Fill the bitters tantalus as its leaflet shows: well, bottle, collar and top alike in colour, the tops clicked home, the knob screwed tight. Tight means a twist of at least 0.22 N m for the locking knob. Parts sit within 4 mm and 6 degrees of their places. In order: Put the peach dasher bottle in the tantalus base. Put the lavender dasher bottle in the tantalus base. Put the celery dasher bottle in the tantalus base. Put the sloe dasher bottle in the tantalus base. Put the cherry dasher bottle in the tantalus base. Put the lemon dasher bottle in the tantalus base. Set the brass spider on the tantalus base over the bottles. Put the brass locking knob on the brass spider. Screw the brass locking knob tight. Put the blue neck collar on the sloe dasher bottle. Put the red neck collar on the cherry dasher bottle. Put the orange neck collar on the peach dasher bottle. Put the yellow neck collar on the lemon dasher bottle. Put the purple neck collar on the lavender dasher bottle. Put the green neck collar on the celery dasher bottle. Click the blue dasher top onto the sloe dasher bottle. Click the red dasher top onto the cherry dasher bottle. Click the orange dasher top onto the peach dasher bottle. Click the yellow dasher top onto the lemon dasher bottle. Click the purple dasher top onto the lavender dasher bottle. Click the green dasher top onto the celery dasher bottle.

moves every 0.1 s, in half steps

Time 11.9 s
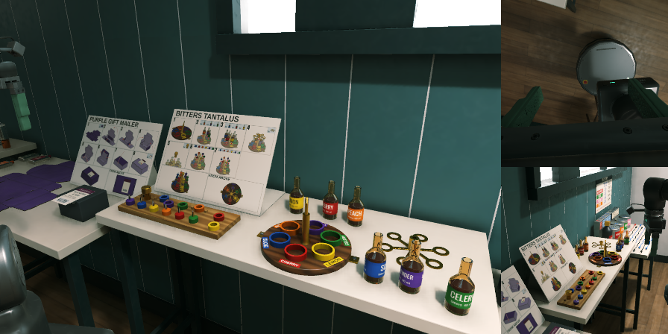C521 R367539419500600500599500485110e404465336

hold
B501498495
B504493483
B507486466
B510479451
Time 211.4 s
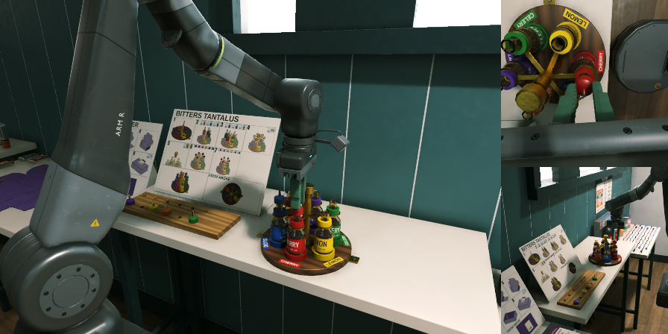C521 R522585417500600500457500410020e458474376

R471454512
R438460528
R415476542
R406492550
R406508552
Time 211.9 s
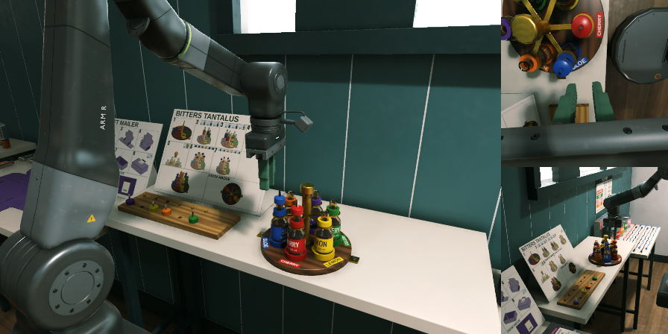C521 R503578427500600500457500410020e448470372

R408516554
R410520554
R412522554
R412524554
R412522554
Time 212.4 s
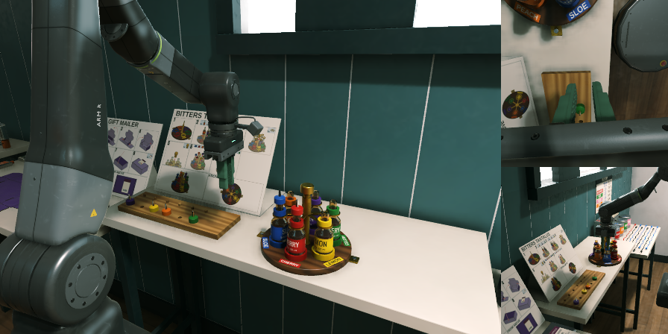C521 R479584442500600500457500410020e440471378

R412522554
R412524554
R412524556
R414522556
R414524554
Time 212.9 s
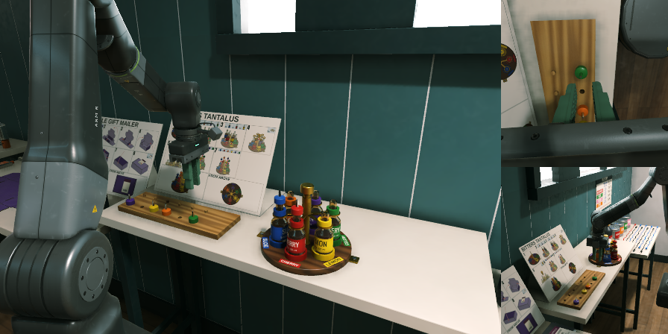C521 R455591457500600500457500410020e433474388

R414526552
R416528552
R422532549
R437536538
R456538525
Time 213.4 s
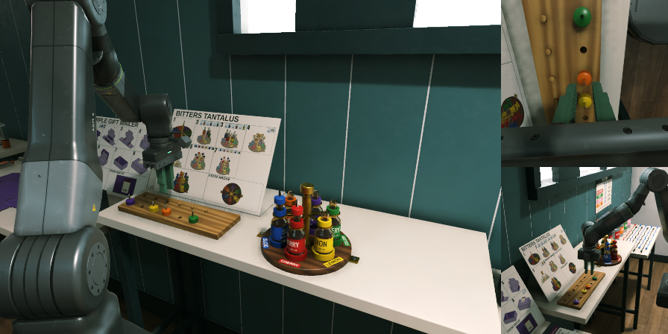C521 R435600470500600500457500410020e424480400

R477532512
R492518505
R498508500
hold
hold
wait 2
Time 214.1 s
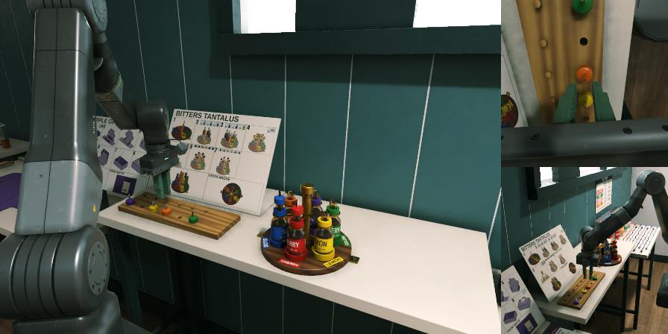C521 R433604472500600500457500410020e423482404

hold
R504498496
hold
R502498496
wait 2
R500516498
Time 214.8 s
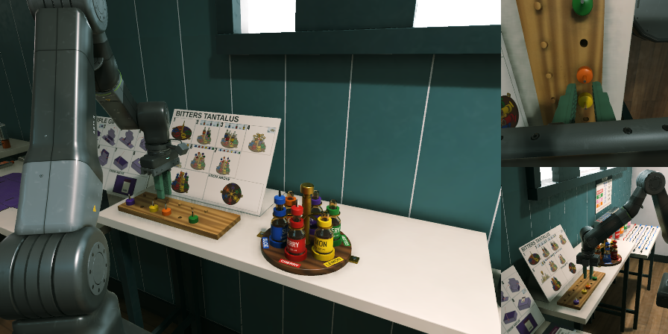C521 R433604472500600500457500410020e423482404

R500532498
R500540496
R500538496
R500530496
R500518498
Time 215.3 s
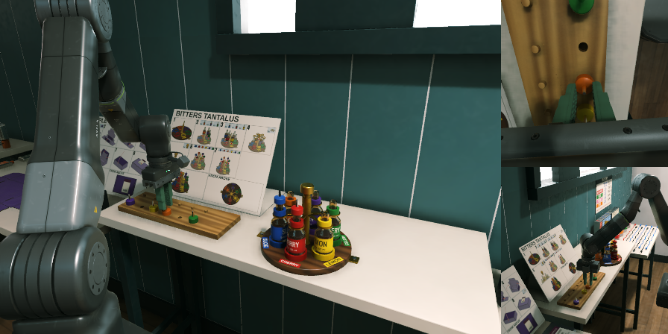C521 R433613471500600500457500410020e422486410

R500506498
hold
hold
R502498498500500500480
hold
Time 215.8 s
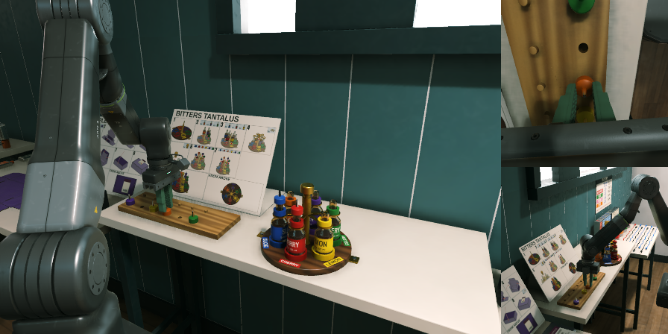C521 R433614471500600500457500410020e422487410

hold
hold
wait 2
R500498496
R504478496
R513454493
